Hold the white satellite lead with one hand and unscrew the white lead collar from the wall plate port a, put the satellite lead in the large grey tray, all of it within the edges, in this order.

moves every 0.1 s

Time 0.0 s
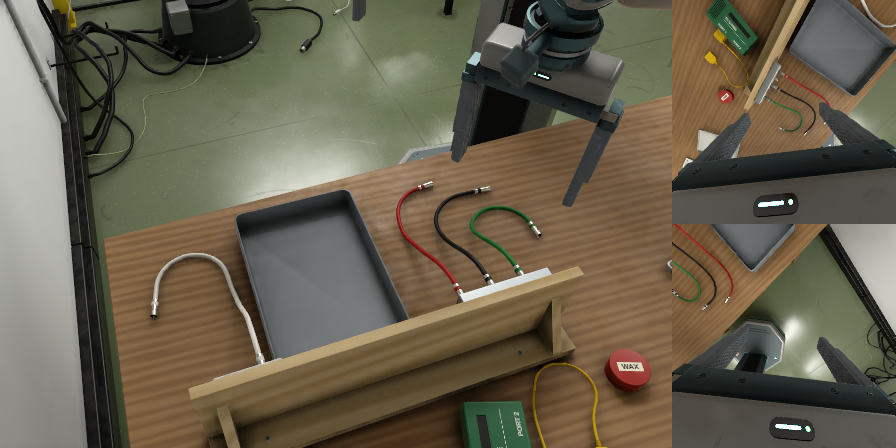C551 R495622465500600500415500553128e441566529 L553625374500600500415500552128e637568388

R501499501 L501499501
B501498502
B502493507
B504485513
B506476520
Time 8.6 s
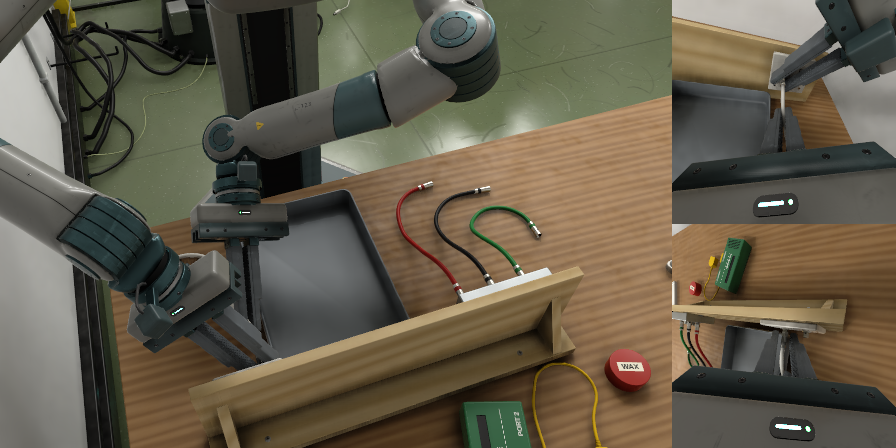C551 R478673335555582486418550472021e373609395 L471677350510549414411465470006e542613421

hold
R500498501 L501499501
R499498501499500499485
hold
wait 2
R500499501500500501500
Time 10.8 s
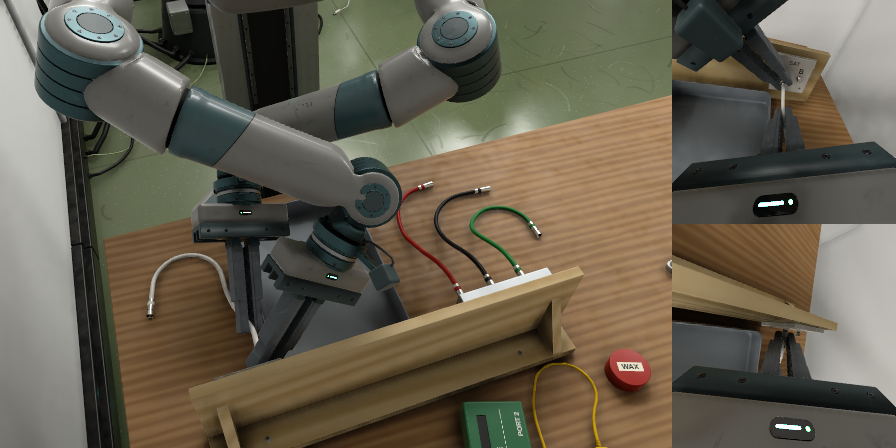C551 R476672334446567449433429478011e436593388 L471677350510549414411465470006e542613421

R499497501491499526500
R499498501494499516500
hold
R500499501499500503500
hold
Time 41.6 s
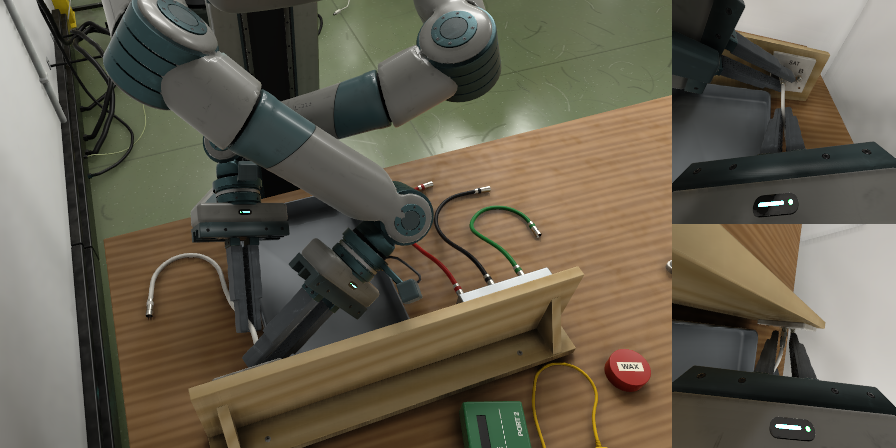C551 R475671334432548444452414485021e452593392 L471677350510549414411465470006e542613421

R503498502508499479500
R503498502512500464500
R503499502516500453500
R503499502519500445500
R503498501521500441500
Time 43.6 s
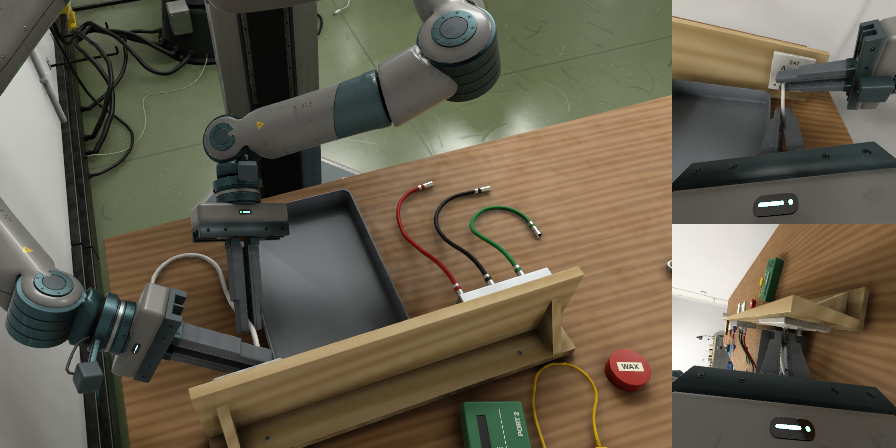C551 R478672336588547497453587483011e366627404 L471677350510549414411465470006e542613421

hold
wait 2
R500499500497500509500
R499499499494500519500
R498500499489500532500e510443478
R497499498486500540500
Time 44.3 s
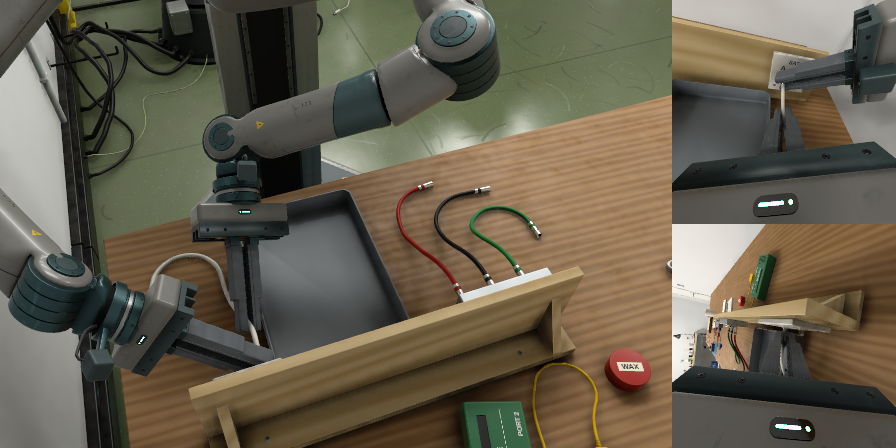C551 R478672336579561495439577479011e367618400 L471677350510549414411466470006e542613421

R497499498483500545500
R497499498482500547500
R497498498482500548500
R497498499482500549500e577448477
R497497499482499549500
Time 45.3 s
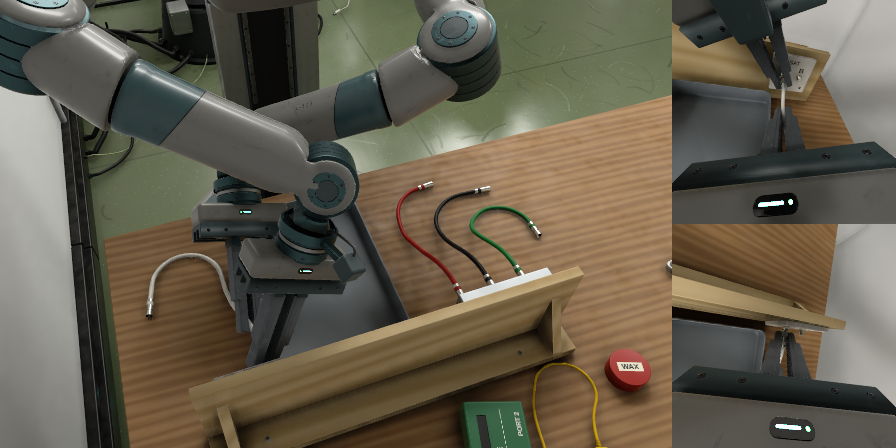C551 R476672335462581455419447473011e426583387 L471677350510549414411465470006e542613421

R498496500485500543500
R498497500487499535510
R498498500492499523500
R499499502496499512500
hold
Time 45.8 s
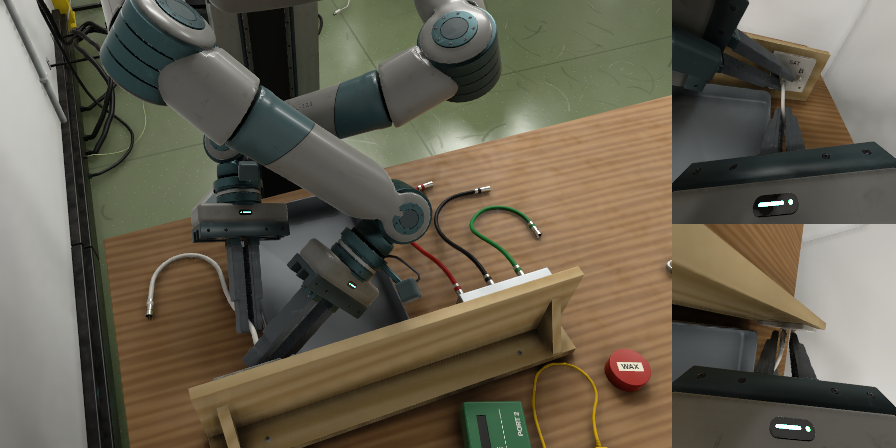C551 R475671334433549444451414484021e452591392 L471677350510549414411465470006e542613421

R501499503500500500500
R502499503503500490500
R503499503507500479500
R502499502513500465500
R502500502517499453500
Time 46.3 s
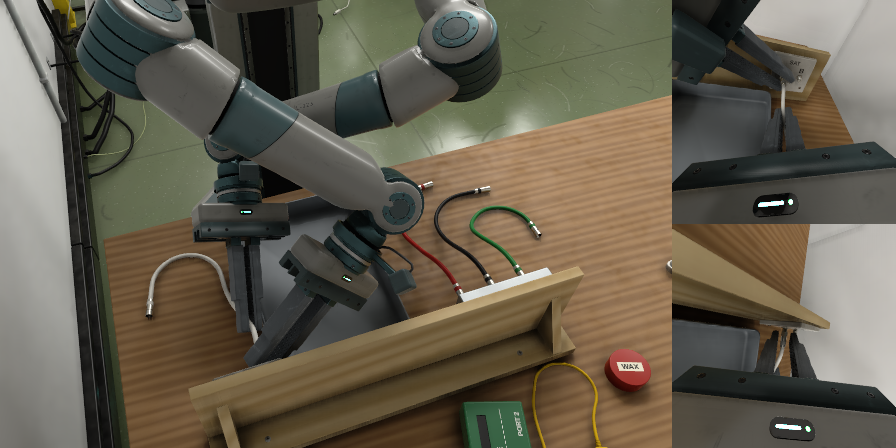C551 R476671335439558446442421481021e444587390 L471677350510549414411465470006e542613421

R503499501519500445500
R503498501520500441500
R504497500521500440500
R504497500521499439500
R503496500521499439500
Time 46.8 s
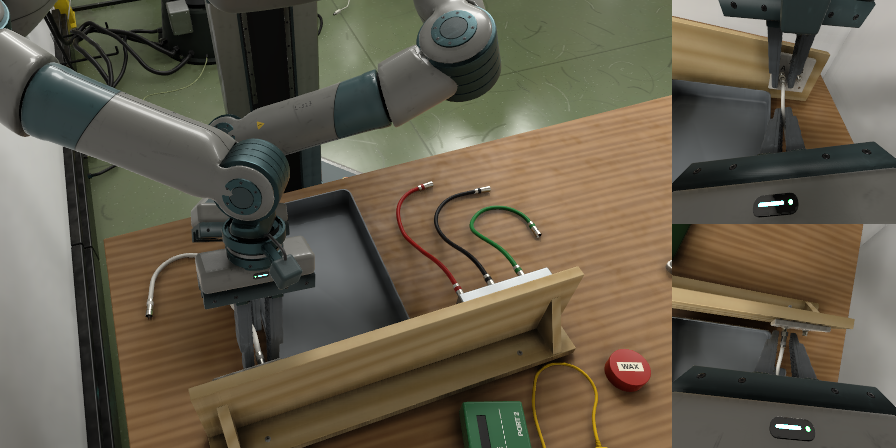C551 R477673335505595470406495468021e397586387 L471677350510549414411465470006e542613421

R502495499520500439500
R502495499519500441500
R502495499518501444500
R502496500515501450500
R503497501513502457487
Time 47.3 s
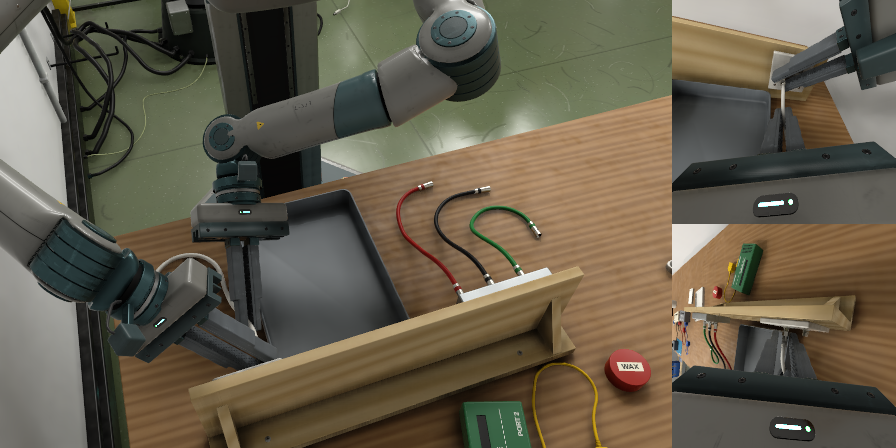C551 R478672336572569494431569476021e369612398 L471677350510549414411466470006e542613421

R502498501509502468500
hold
hold
hold
R501499501500500499495
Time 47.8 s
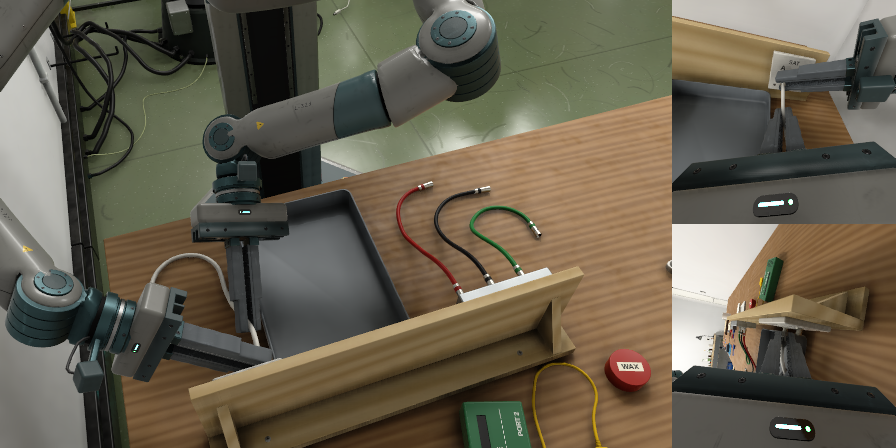C551 R478672336588547497453587483011e366626403 L470677350510549414411465470006e542613421

hold
hold
hold
R500499500497500509500
R499499499494500519500e504464486
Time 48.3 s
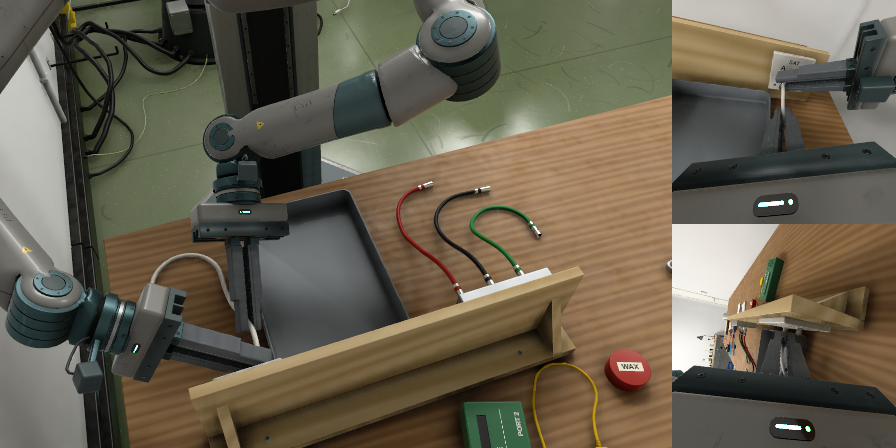C551 R478672336588548497452586483011e366626403 L470677350510549414411465470006e542613421

R498500499489500531500
R497499498486500538500
R497499498484500544500
R497499498483499547500
R497498498482499548500
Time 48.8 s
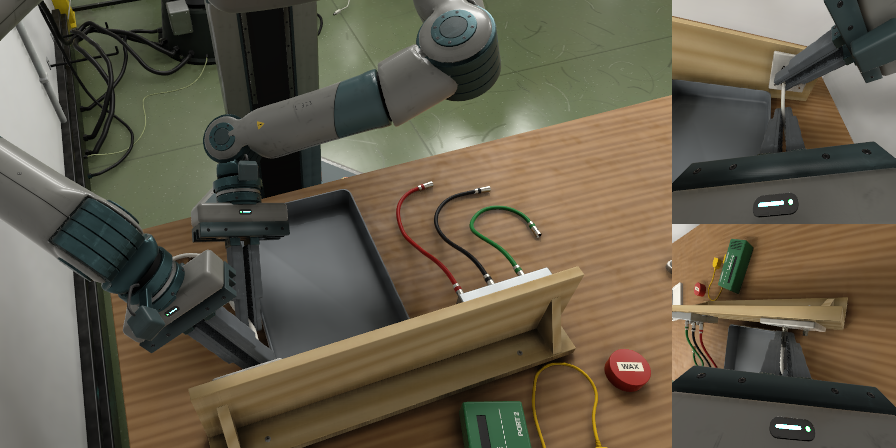C551 R478672336551585486416546472011e375600393 L471677350510549414411465470006e542613421

R497498498482499549500
R497497499481500549500e587454482
R498497499481500549500
R498496499482500550500
R498496500482500550500
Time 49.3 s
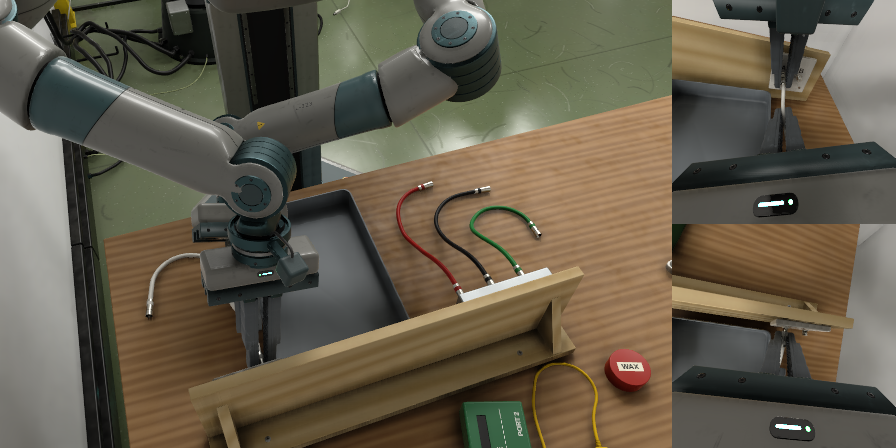C551 R476672335488592463408476469011e409582386 L471677350510549414411465470006e542613421

R498496500482500550500
R498496500482499549500
R498496500484499544500
R498497500487499536510
R498497500492500524500
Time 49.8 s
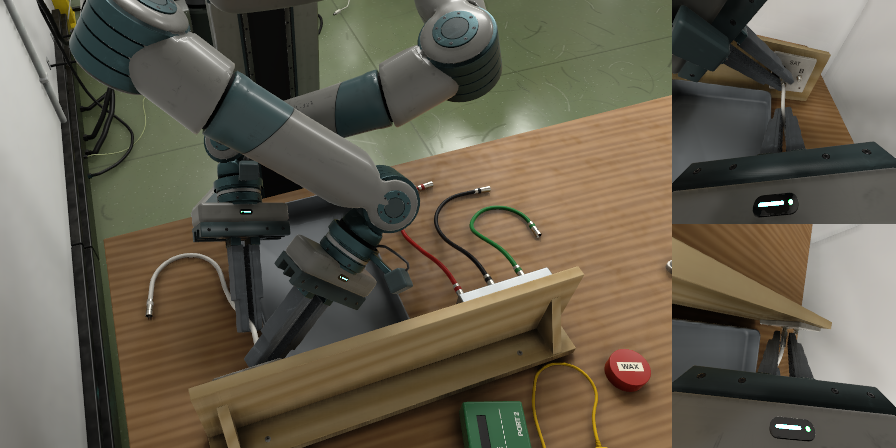C551 R475671334438557446443420481021e448587391 L471677350510549414411465470006e542613421

R500499502496500512500
R501498503501500497500
R503499503506499482500
R502499502512499466500
R503499502516499454500
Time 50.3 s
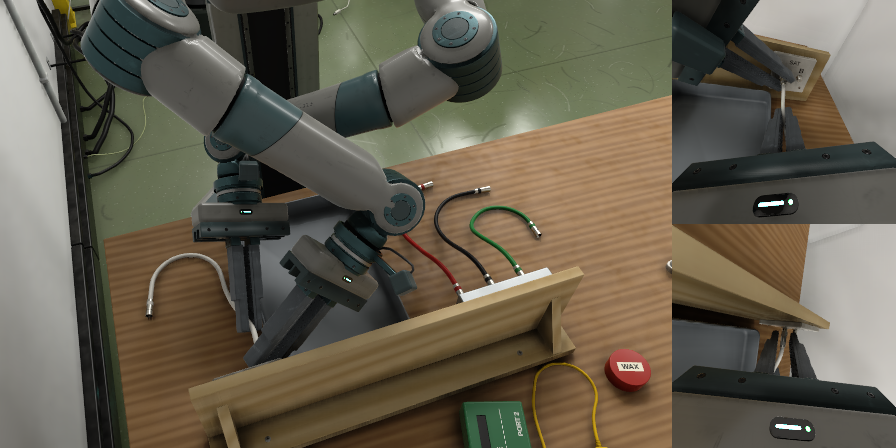C551 R476672335441561447439423480021e445585390 L471677350510549414411465470006e542613421

R503499502519500446500
R504498502521500441500
R504497500521500440500
R503496499521500439500
R503496499520500439500
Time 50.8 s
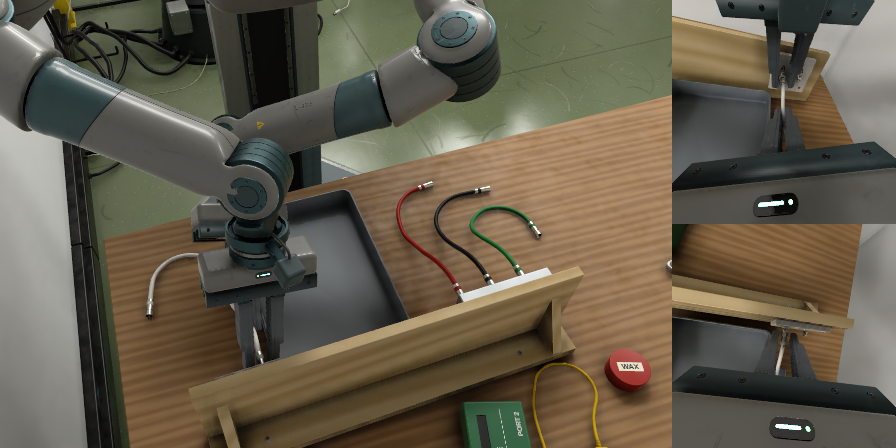C551 R477672335503595469406493468021e399584387 L471677350510549414411465470006e542613421

R502496499520500439500
R502495500519500442500
R502495499517501444500
R502496500515501450500
R503497501513502456500
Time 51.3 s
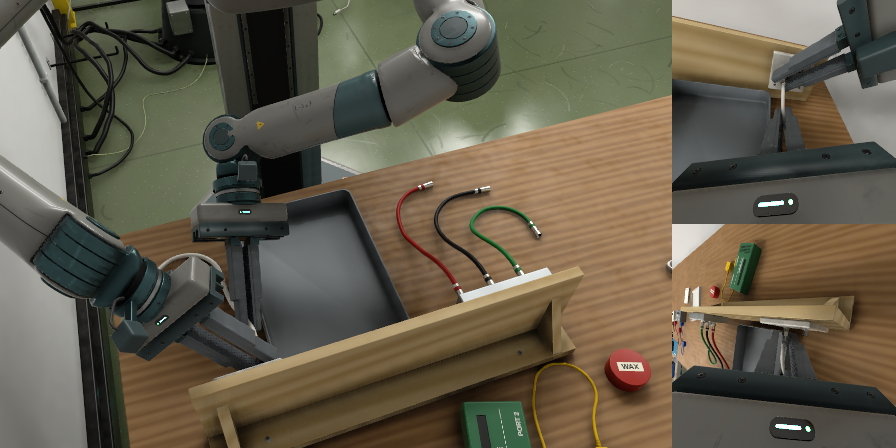C551 R478672336570571493430567476021e369610397 L471677350510549414411466470006e542613421

R502498501510501466487
R502498501506501478500
hold
R501498501
hold
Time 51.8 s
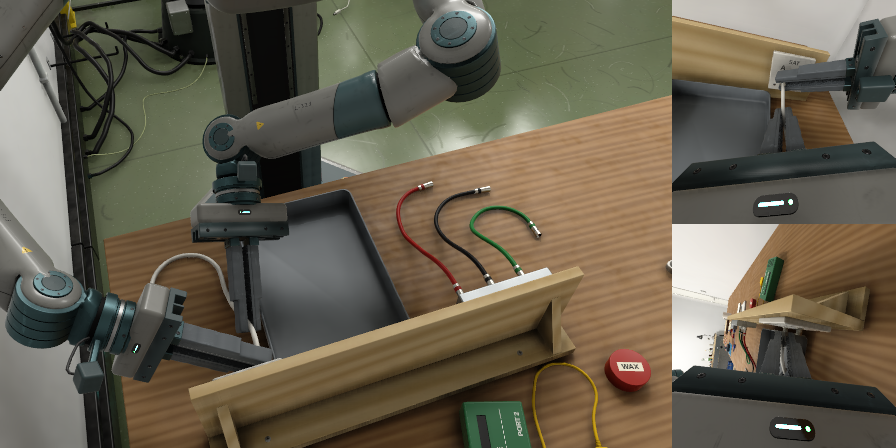C551 R478672336588547497453587483011e366626403 L470677350510549414411465470006e542613421

R501499501500500500496
hold
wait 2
R500499500497500509500
R498499499493500518500
R498499498489500531500
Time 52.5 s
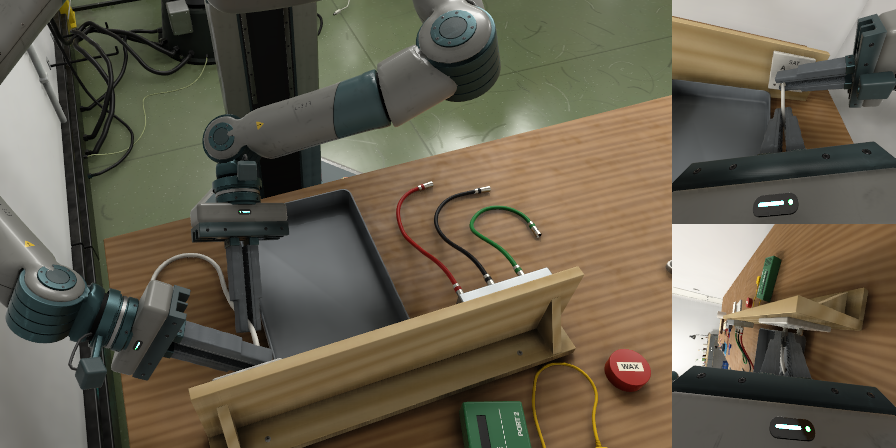C551 R478672336584554496447583481011e366622402 L470677350510549414411466470006e542613421

R497499498486500538500
R497499498484500544500
R497499498483500547500
R497498498482500548500
R497498498482500549500e575445478
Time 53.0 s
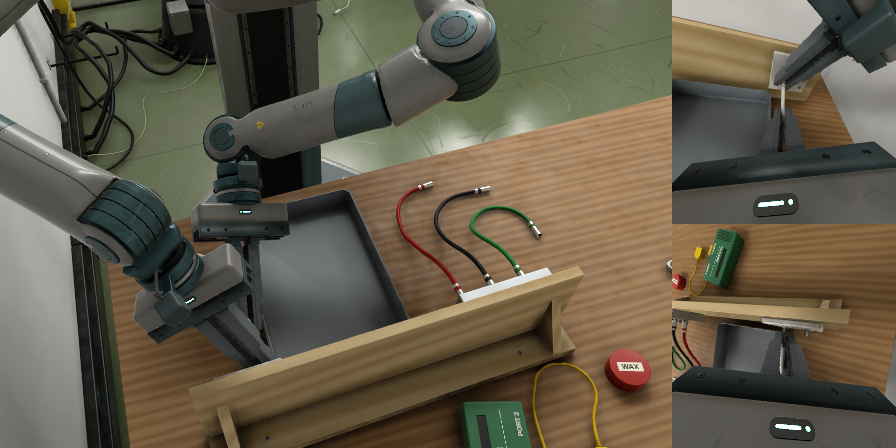C551 R477672336540590482411533470011e379595391 L471677350510549414411465470006e542613421

R497497499482500549500
R498496499482500550500
R498496500482499550500
R498496500482499550500
R498496500482499550500
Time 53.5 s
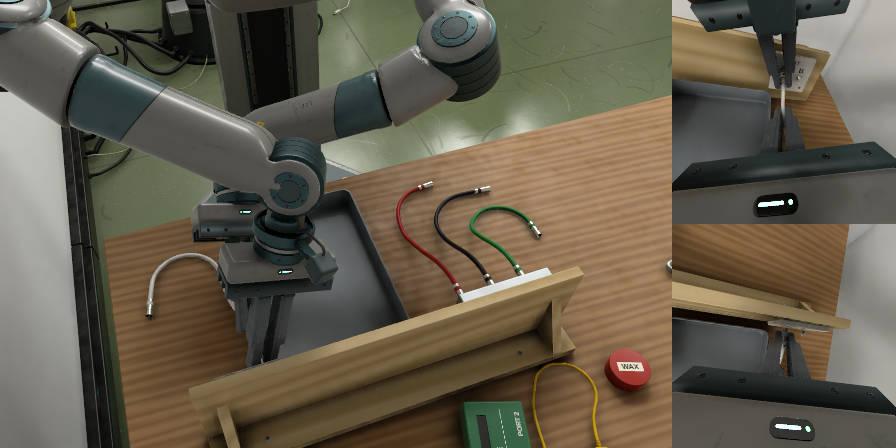C551 R476672335475588459412462471011e417581386 L471677350510549414411465470006e542613421

R498496500482499549500
R498496500484500544500
R498497500487500536510
R498497500491500524500
hold
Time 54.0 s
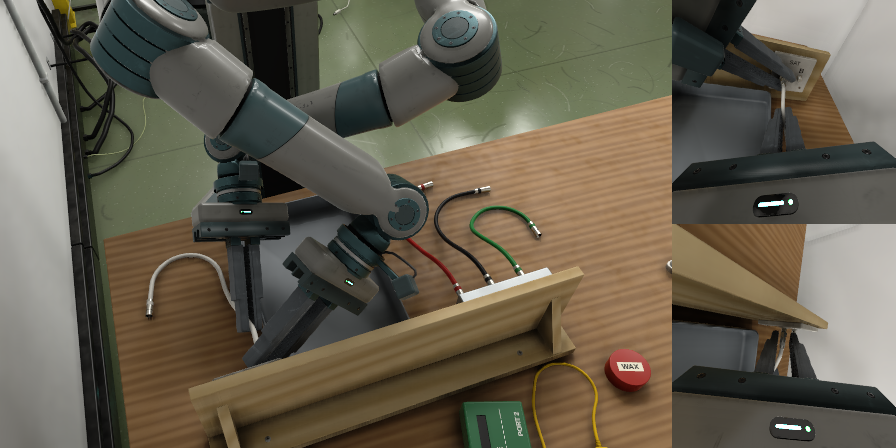C551 R475671334434552445448416483021e451589392 L471677350510550414411465470006e542613421

R500499503
R501500503500499501500
R502500503503499492500
R503499502507499481500
R502499502512500466500
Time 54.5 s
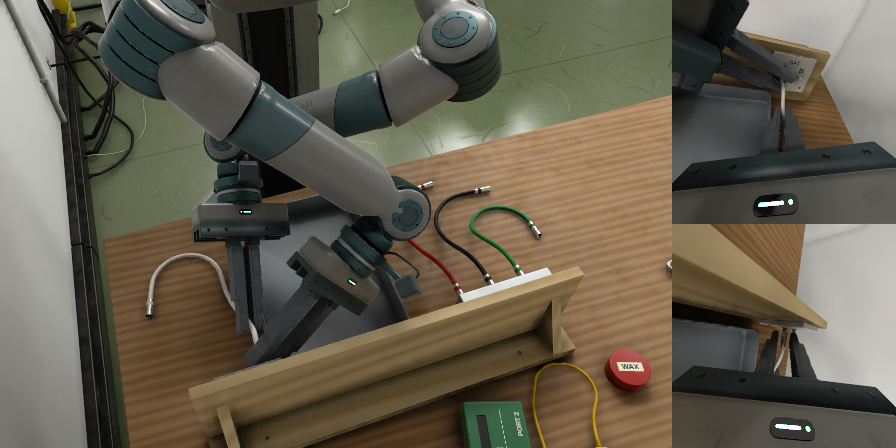C551 R475672335434551444449416483021e450588392 L471677350510549414411465470006e542613421

R502498502516500454500
R502499501519500445500
R503498501521500441500
R504498500521500440500
R504496500521499439500
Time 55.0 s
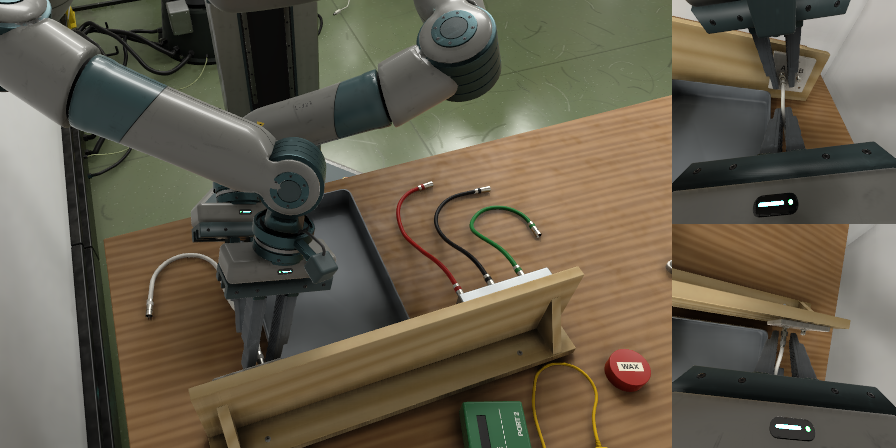C551 R476672335481590461410468469021e408582386 L471677350510549414411465470006e542613421

R504496500520499439500
R502495499520500439500
R502495499519501442500
R501495499518501445500
R502496499515501450500
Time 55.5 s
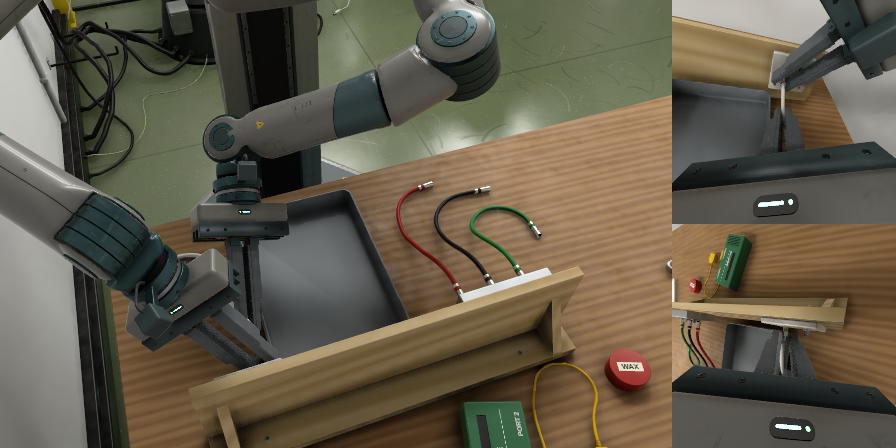C551 R478672336554583488418550472021e372604395 L470677350510549414411466470006e542613421

R503497501513501456500
R502498501510502466487
R502498501506501479500
R501498501
hold
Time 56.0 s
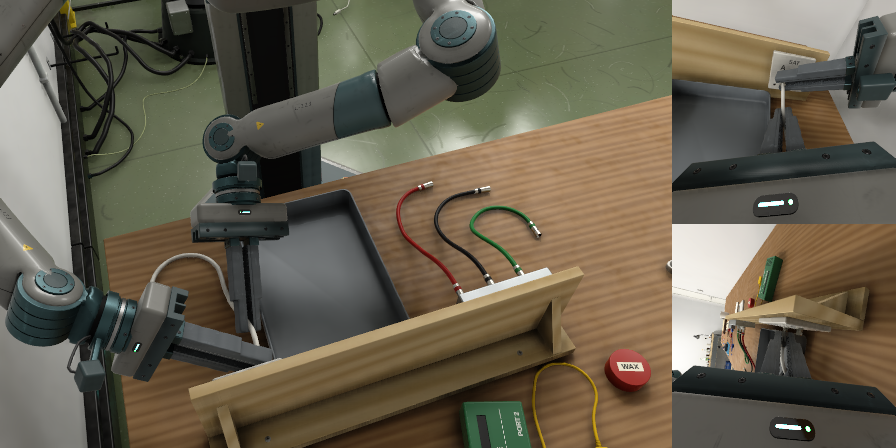C551 R478672336587549498452586483011e366625403 L470677350510550414411466470006e542613421

R501499501500501499500
R501499501500501499496
hold
R501499501500500500500
hold
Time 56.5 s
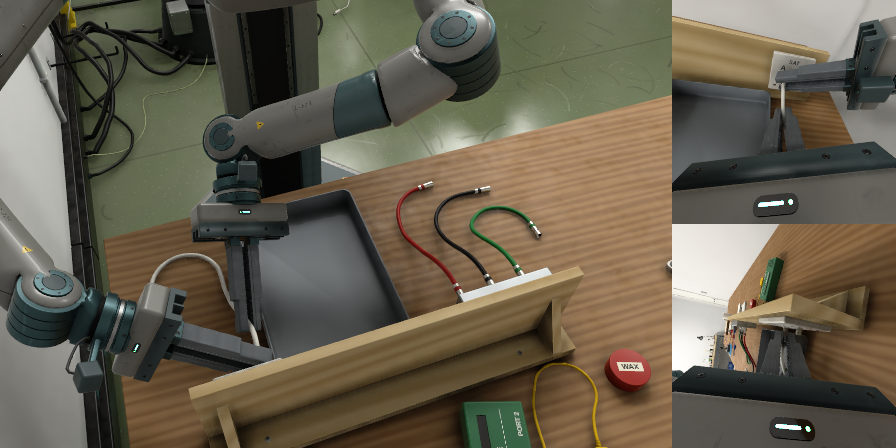C551 R478672336588547497453587484011e366626403 L470677350510549414411465470006e542613421

hold
hold
R500499500497500508500
R498499499494500518500
R497499499489500530500
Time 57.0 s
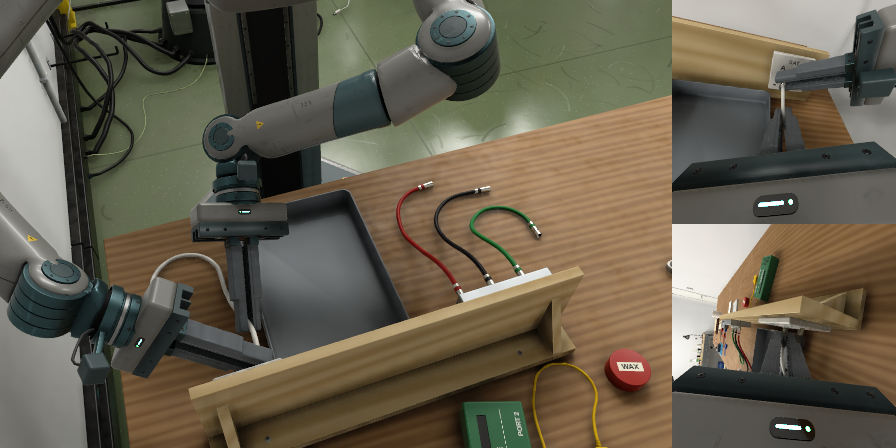C551 R478672336584553496447583482011e366622402 L470677350510549414411466470006e542613421

R496499498486500539500
R496499498484500544500
R497498498483500547500
R497498498482500548500
R497497499482499549500e575445478
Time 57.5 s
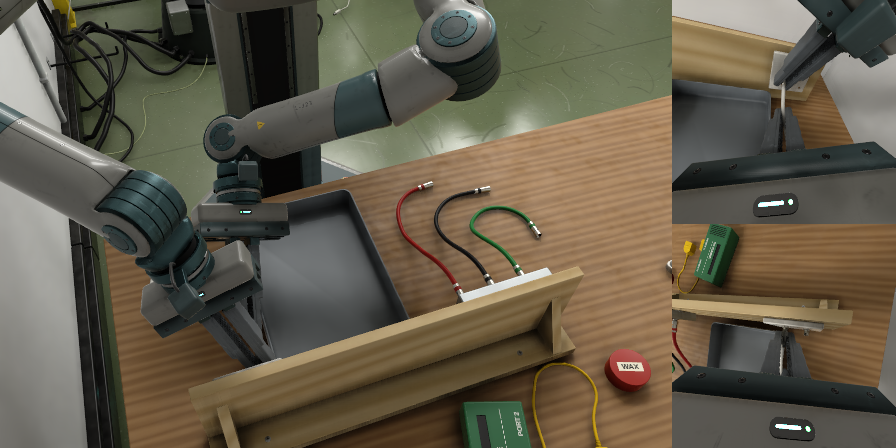C551 R477672336533592479408526469011e379595391 L471677350510549414411465470006e542613421

R497497499482499549500
R498496499482499549500
R498496500482500549500
R498495500482500550500
R498495500482500550500
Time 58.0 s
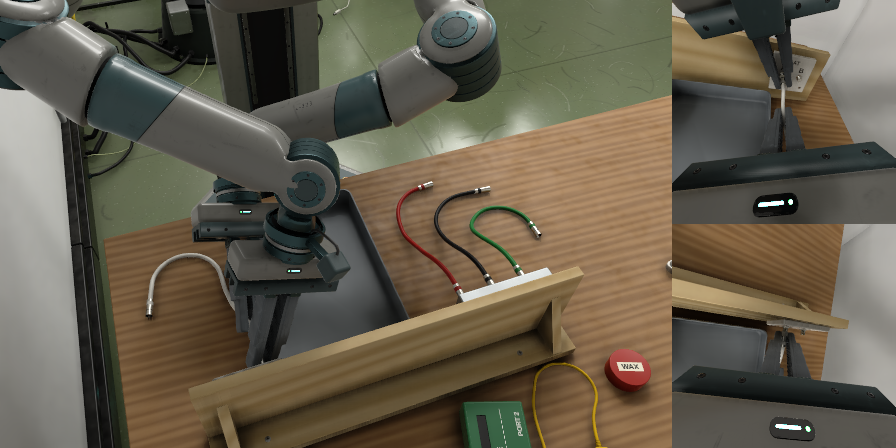C551 R476672335469585457415455472011e417581386 L471677350510549414411465470006e542613421

R498495500482500550500
R498496500484499544500
R498497500487499536510
R499497501491499523500
R500500503
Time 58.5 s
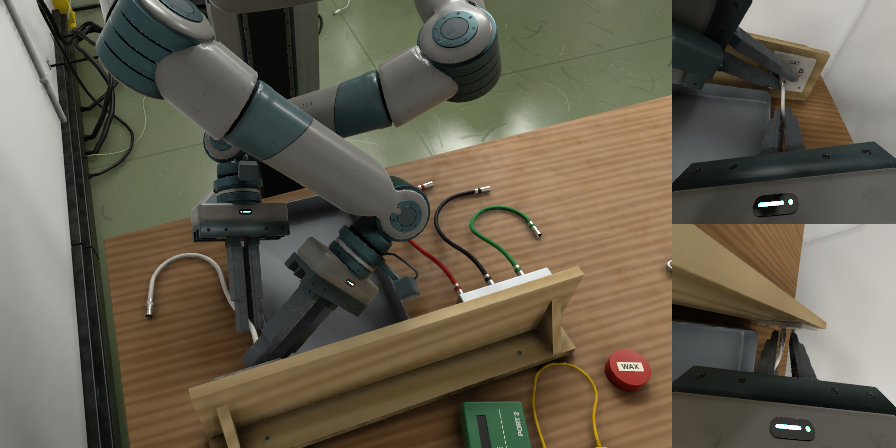C551 R475671334434550444450415484021e451589392 L471677350510550414411465470006e542613421

R501500504502500496500
R503499503507500482500
R503499502512500466500
R503500502516499454500
R503500502519499446500
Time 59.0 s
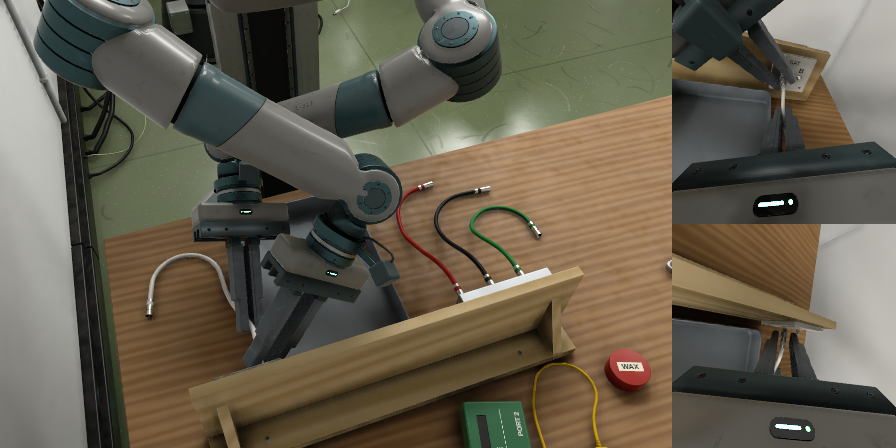C551 R476672335455575451425439475021e438583388 L471677350510549414411465470006e542613421

R503499502521499442500
R504498501521500440500
R504496500521500439500
R503496500521500439500
R502495499520500439500
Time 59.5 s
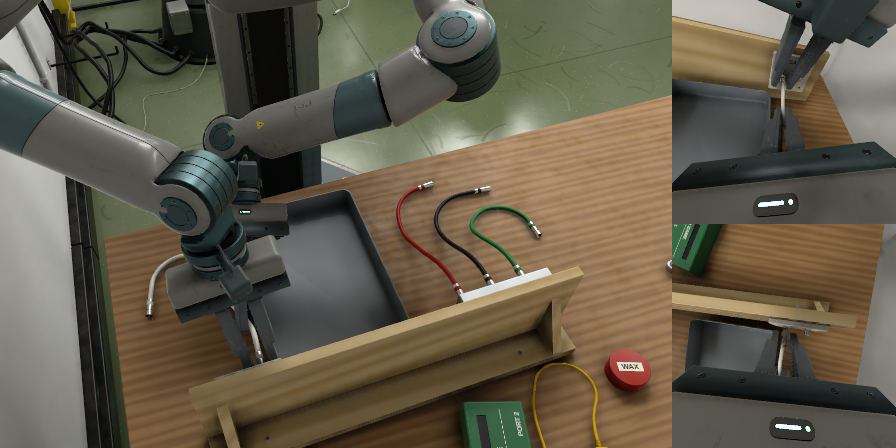C551 R477672336526594478407518468021e390588388 L470677350510550414411466470006e542613421

R502495499519500441500
R502496499517501444500
R502496499515501450500
R503497501513501456500
R502497501510501466487
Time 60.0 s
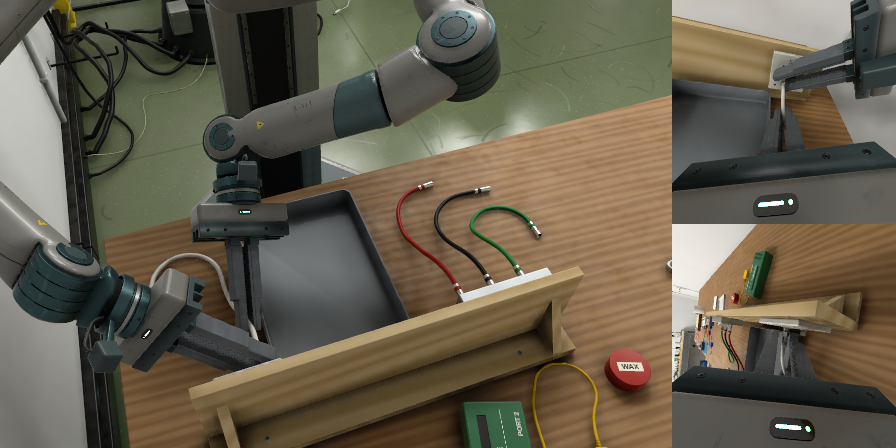C551 R479671336581559496442579480021e367616399 L470677350510550414411466470006e542613421

hold
R501499501503501489500
hold
hold
R501499501500500500496
R501499501500500500500
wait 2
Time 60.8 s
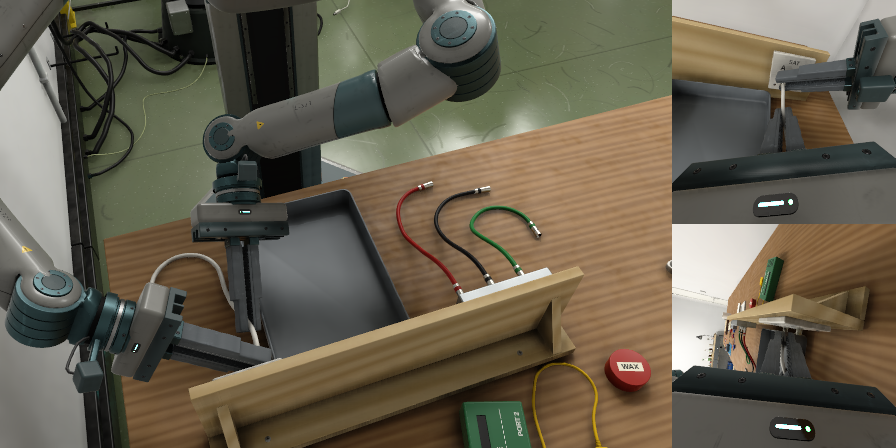C551 R478672336588547497453587483011e366626403 L470677350510549414411465470006e542613421

R500499501497500507500
R499499500494500516500
R498500499491500527500 L501498501
R498500499488500535500
R498500499486500540500 L501499501
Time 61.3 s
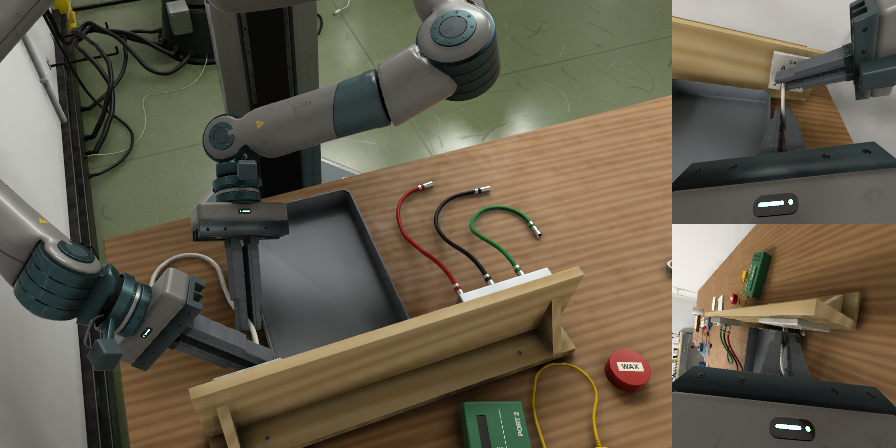C551 R478672336574567493433571477011e367613398 L470677351510549414411465470006e542613421

R498500499485500541500
R499500500486500536500 L501499501
R499500501488500529500e540462483 L501499502
R499500501492500519500
R499499502 L500499503
